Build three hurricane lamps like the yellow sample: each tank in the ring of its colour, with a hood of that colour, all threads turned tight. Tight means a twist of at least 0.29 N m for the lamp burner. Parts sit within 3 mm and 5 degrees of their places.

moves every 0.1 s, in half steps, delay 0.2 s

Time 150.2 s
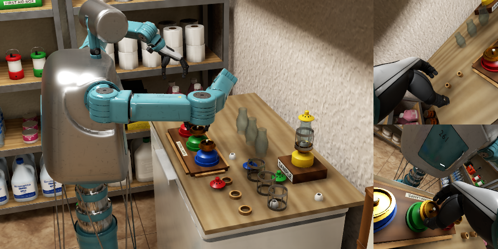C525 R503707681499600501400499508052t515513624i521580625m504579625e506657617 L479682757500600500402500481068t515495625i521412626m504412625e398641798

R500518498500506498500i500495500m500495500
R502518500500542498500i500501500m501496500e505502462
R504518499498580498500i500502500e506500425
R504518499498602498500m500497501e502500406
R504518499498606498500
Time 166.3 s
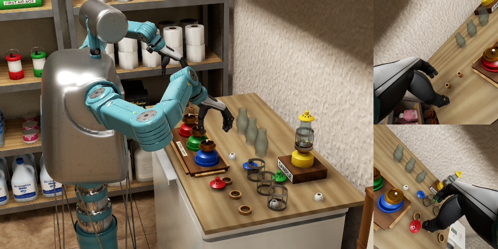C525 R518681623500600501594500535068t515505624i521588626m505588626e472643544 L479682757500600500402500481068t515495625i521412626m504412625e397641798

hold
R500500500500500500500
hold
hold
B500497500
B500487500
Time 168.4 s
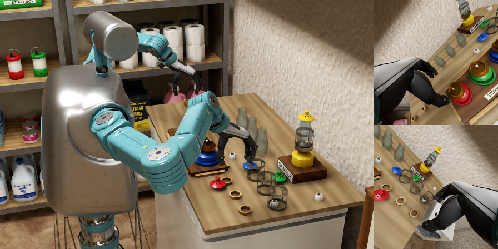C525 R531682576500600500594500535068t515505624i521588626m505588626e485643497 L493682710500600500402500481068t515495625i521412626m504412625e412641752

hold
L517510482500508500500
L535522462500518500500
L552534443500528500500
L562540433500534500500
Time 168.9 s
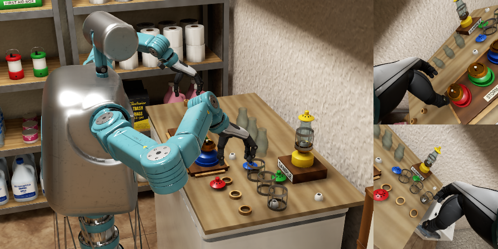C525 R531682575500600500594500535068t515505624i521588626m505588626e485643497 L496684706500600500401500487068t515495625i521412626m504412625e416639751

L567542427500538500500
L571542427500538498500e593490473
L571542425500538498500e591492467
L569544425500538498500e592500461
L567546427498536498500e587508456
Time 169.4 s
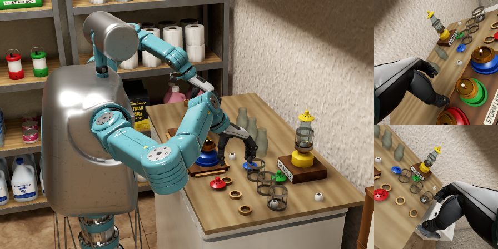C525 R531682575500600500594500535068t515505624i521588626m505588626e485643497 L512694690500600500401500517068t515495625i521412626m504411625e435636747

L567548429498536498500e584520453
L564556432500534498500e578528452
L560562435500532498500e575534446
L551568447500526498500e562538451
L537568460500520498500
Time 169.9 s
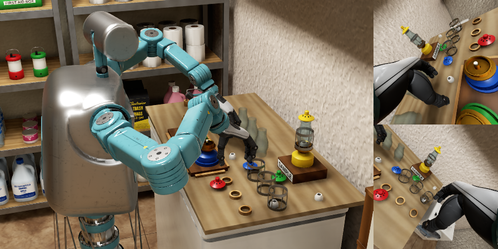C525 R531682575500600500594500535068t515505624i521588626m505588626e485643497 L531709670499600500413499549068t515495625i521412626m504411625e462641733

L522556477498512498500
L510538490498506498500t500498500i500501500m500503500
L504520499t500493500i500507500m500508500
L502512500t500489500i500510500m500512500
Lt500489500i500510500m500512500
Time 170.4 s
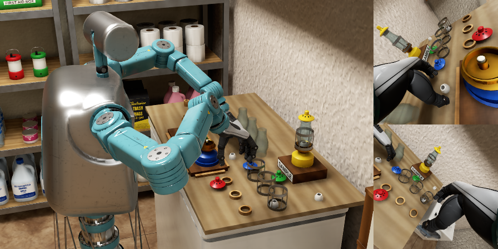C525 R531682575500600500594500535068t515505624i521588626m505588626e485643497 L536722664500600500419500558064t515493625i521414626m504414625e469648727

Lt500490500i500511500m500510500
Lt500496500i500506500m500505500
Lt500497500i500505500m500503500
Lt500500499m499500500
Lt500496499i500504499m500502500
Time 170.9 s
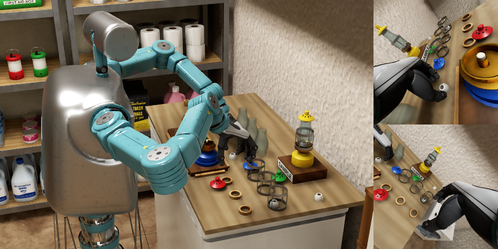C525 R531682575500600500594500535068t515505624i521588626m505588626e485643497 L536722664500600500419501558038t515480625i521428626m504428625e469649727

L500502500t500497500m500503500
L500512502t500496500i500502500
L502524502502500502500t500499500i500501500m500501500
L502528500t500494499i500505499m500502499
L500524500t500499500i500501500m500501500
L500518500t500494499i500503499m500502499
L500512500t500500501i500500501m500501501
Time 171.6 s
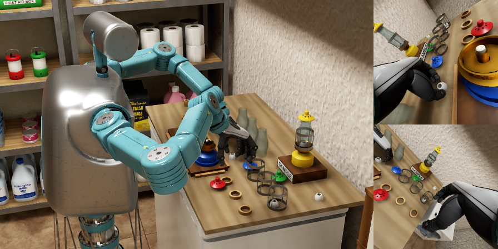C525 R531682575500600500594500535068t515505624i521588626m505588626e485643497 L537727664500600501419499558027t515475624i521434625m504431625e470652726

L500508500t500497501i500503501m500504501
L500504500t500503501
Li500505500m500505500
Li500507500m500506500
L498504500500500500500i500508499m500506499
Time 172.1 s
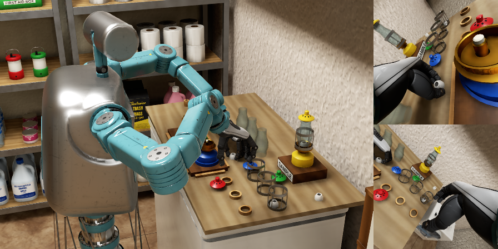C525 R531682575500600500594500535068t515505624i521588626m505588626e485643497 L537729664500600500419500558024t515474625i521435626m504435626e470653725

Li500508499m500506499
Li500509499m500501500
Lt500494499i500504499m500501500
L498504502t501486497i500507497m500502499
R511506504 L498490502t501480495i499510495m500505497
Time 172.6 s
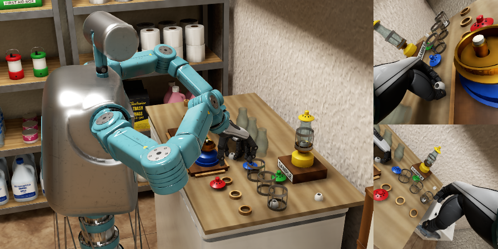C525 R531682575500600500594500535068t515505624i521588626m505588626e485643497 L537729664500600500419500558021t515477625i521441627m504441626e470653725

R533514510500502500500 L496464503t501481495i499512495m500506497e493472507
R558526517500504500500 L494432509500498500500t501485496i499510496e488454513
R580534521500506500500 L484412522500496500500t501487497i500508497m500505498
R591540525500506500500 L468410535500494500500
R593542526500506498500 L453420552500490500500t501486496i500509497
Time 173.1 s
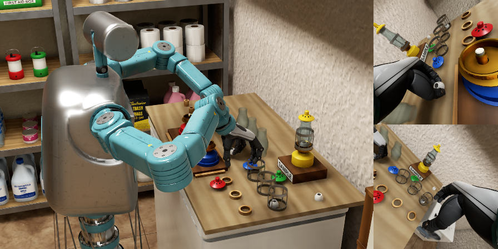C525 R538685577500600500594500534068t515505624i521588626m505588626e489643500 L536722665500600500418500558018t515474624i521442625m504441625e469648727

R595542528500506498500 L443436564500488502500t501484496i499510497m501506498
R595542528502506498500e549502553 L435452572500486502500t501482495i499511496m501506497e414474558
R595542528502506498500 L432468577500486502500m501507497e409484553
R595542526 L429478582500484502500
R595544526500504498500 L427486584500484502500t502482495
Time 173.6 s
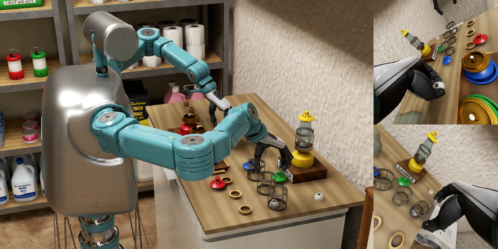C525 R564697585499600500596501528068t515505624i521588626m505588626e505644516 L522702681501600501413500549018t515474624i521442626m504440625e447638743

R595544526500506498500 L427490584500484500500
R593546526502506498500 L430492579500484500500
R591550527502506498500 L435496574500486502500
R584554522500506498500 L447500560500490502500
R571556520 L465504540500492502500
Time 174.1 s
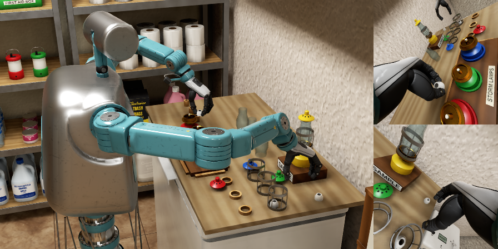C525 R586707591499600500597501525068t515505624i521588626m505588626e514648531 L505699700501600500407501537017t515474624i521442625m504441625e424642751

R552550514500504498500 L480506522t502485496i499509497m500506498
R530536508 L492506512t501487497i499507498m500505498
R515522503t500506500i500495500m499494500 L497506505
R506514501t500512500i500490500m499489500
R502508500502500498500t500512500i500489500m500488500
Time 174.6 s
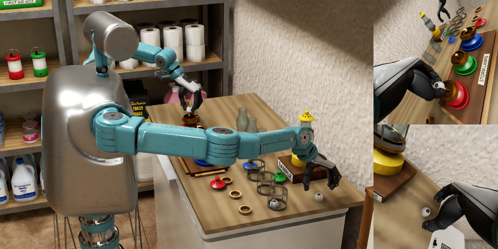C525 R602721595499600500598501521068t515505624i521588626m505588626e520659551 L496699709500600500405500532018t515474624i521442626m504440625e410647752

R500504500t500511500i500489500m500489500
Rt500504500i500495500m500494500
Rt500502500i500495500m500496500
Rt500503500
Rt501500500
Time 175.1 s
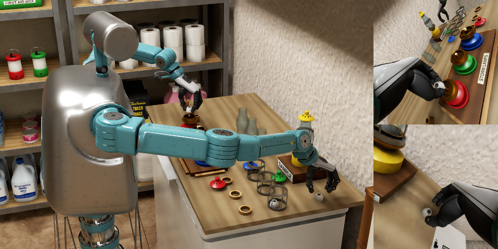C525 R603722595500600500598500521040t515519624i521574626m504573626e519659551 L496700709500600501405500532018t515474624i521442626m504440625e410647752

R500510500t501506499i500495499m500496499 L498508498500498498500
R500522502t500503500i500497500m500497500e502504510 L497518496499498496500
R500528502t500503500i500497500m500498500 L497522496499500496500
R502524500t500508499i500494499m500497499 L498520498
R500520498t500501500i501500500m500500499 L500516498
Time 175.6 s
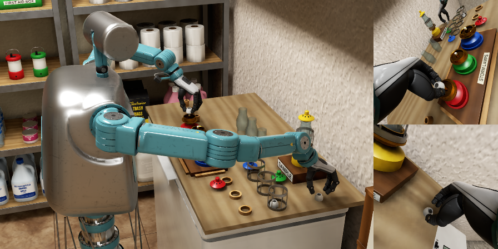C525 R603725596500600500598500521031t515523624i521569625m504569625e520660552 L496702709502600500405501531018t515474624i521442626m504440625e410648752

R500512500i500499500m500498500 L500512498
R500508502i500497501m500496501 L500506500
Rm500496500 L500504502
R500502500i500495500m500495500
R500502500498500500500i500493499m500495500
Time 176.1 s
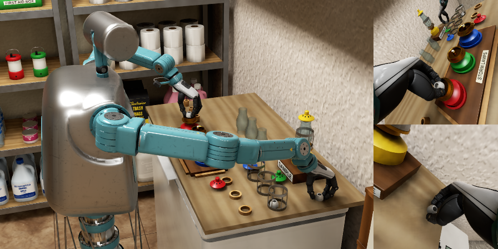C525 R603729596500600500598500521026t515525624i521565626m504566625e519662553 L496705709502600500405502531018t515474624i521442626m504440625e410648752

Ri500493499
Ri500493499m500495500
Rt500506499i500497499m500499499
Rt501513498i500494498m500498499
Rt502520495i499491496m500497498
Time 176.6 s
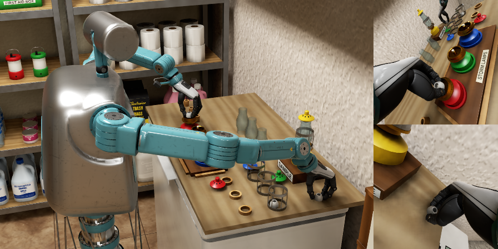C525 R603729596500600500598500521022t515523624i521560626m504560626e520662554 L496706709502600500405502531018t515474624i521441626m504440625e410648752

R498492500t501516496 Lt500493498i500505498m500503498
R493468504500498500500t501512497i499493498m500494498 L500498500t500499500i500501500m500501500
R481444516500496500500t500510498 L500496500t500501500i500499500m500499500
R458432537500492500500i500496499m501492497 Lt500501500i500498500m500498500
R438438555500486500500t499509498m501490496 L500496500t500502500i500498500m500498500
